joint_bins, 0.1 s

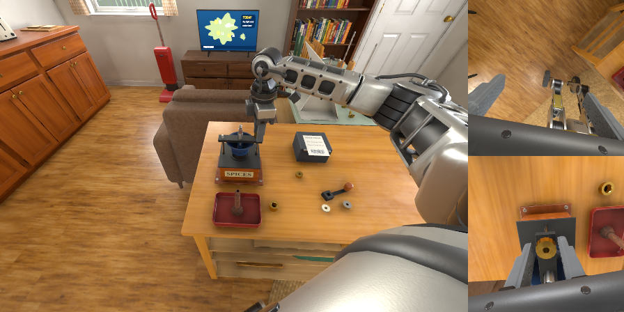R joints 71 54 -69 91 -101 96 145, 480 -308 187, 0 0 -100, -94 35 0, 34. L joints -25 136 38 94 131 -90 30, 417 288 426, 0 0 -100, 0 -100 0, 110. Torso joints 452. Base. Head -27 46. Camera 112 -36 547, 62 -31 -72, -45 -89 0

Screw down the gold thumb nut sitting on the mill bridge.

129 128 127 128 129 127 82 78 128 128 128 128 128 128 128 255 128 128 128 128 128 128
